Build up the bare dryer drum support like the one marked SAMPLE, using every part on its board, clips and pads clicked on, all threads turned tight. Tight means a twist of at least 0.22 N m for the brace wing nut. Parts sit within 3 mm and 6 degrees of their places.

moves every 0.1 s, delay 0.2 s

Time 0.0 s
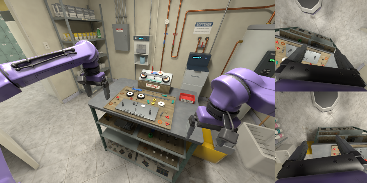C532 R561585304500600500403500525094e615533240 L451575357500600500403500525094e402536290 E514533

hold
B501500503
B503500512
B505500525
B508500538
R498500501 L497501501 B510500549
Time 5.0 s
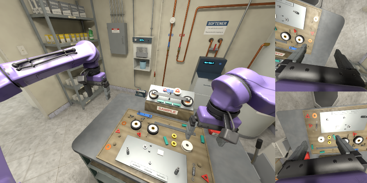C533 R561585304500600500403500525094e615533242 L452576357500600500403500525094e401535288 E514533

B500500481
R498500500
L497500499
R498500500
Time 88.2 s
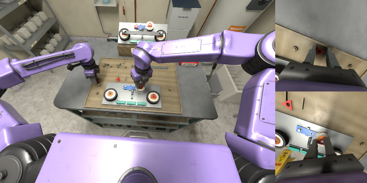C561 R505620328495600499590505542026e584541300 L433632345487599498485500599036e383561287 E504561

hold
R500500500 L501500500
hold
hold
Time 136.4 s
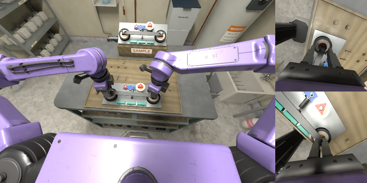C561 R524617312501600500553500585012e600536290 L464615315500600500493500600043e385556288 E504561

hold
R500500500500518500500 L510500497
R500500500500533500500 L516501495
R500500500500533500500 L508504500
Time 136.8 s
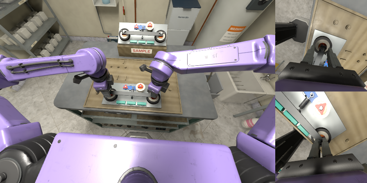C561 R524617312501600500554500584012e600536290 L464615315501600500493500600043e384556288 E504561

L494507506
L487507508
L490504506500500500460
L495502503500500500460
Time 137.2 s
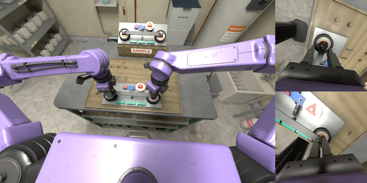C561 R524617312500600499575500566012e600536290 L466616315500600500494500600043e386556290 E504561

L499500501500500500472
hold
L500500500500504500500
L500500500500525500500
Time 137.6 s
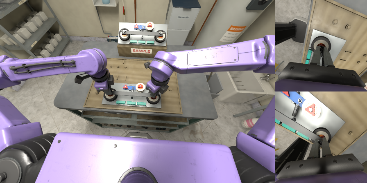C561 R524617312501600499576500565012e600536290 L464617316500600500494500600012e385557288 E504561

L500500500500549500500e499511502
L500500500500568500500
L500500500500577500500
L500500500500580500500e499516503
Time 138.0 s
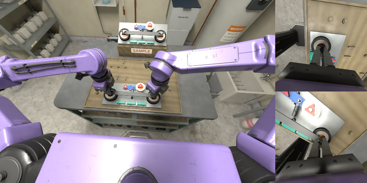C561 R524617312501600499576500565012e600536290 L464617316500600500524500597012e385558289 E504561

L500500500500577500500
L500500500500557500500
L500500500500534500500
hold
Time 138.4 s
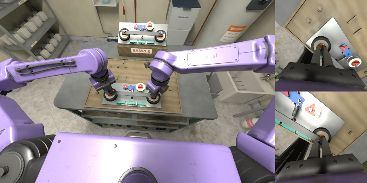C561 R524617312501600499576500565012e600536290 L464617316500600499588500548012e384562290 E504561

hold
hold
hold
R500500501500502500531 L500500500500502500531
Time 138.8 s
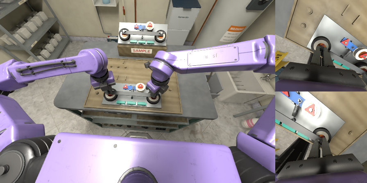C561 R524617312501600499576500565012e600536290 L464617316500600499595500530012e384564290 E504561

hold
hold
hold
hold
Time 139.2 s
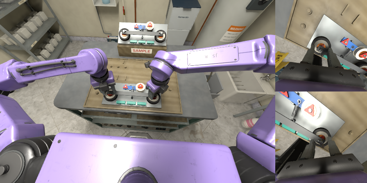C561 R524617312501600499577500564043e600536290 L464617316500600499596500529043e385564290 E504561

hold
R500498499 L500498500
R501490499 L499491500
R505481500 L495481501
R520475501 L482473506
R538474502 L469468511
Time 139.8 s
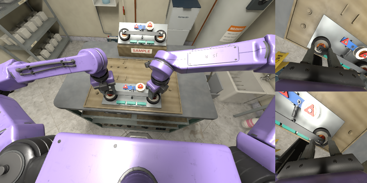C561 R524616312501600499577500564043e601536289 L464616316500600499596500529043e385563290 E504561

R557477503 L457470516
R569482504 L452475517
R575486504500500500500 L456482516
R577489503 L465488512
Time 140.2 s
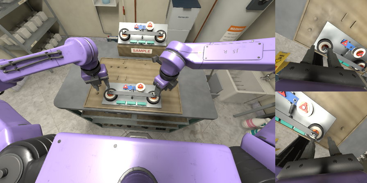C561 R534608313500600500577500564043e609534281 L456607319500600500596500529043e381561284 E504561

R573490503 L478493508
R566491503
R554493502
R541495502
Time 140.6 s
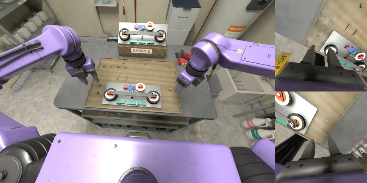C561 R554604314499600500577500563043e625540264 L445603323500600499596500529043e376562276 E504561

R525497501 L499500500
hold
hold
R502500500
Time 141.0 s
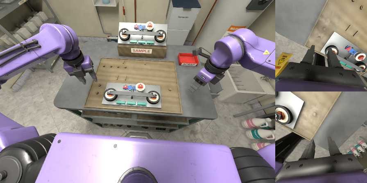C561 R571602315499600500577501564043e630546255 L443602323500600499596500529043e376562276 E504561

hold
hold
hold
hold
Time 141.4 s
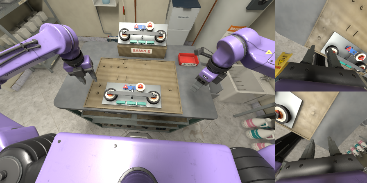C561 R573602315500600500577500564043e631546254 L443602323500600499596500529043e376562276 E504561

hold
hold
hold
hold
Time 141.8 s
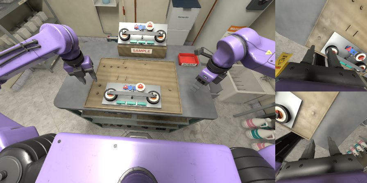C561 R573602315500600500577500564043e631546254 L443602323500600499596500529043e376562276 E504561

hold
hold
hold
hold
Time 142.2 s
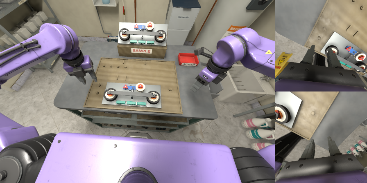C561 R573602315500600500577500564043e631546254 L443602323500600499596500529043e376562276 E504561

done
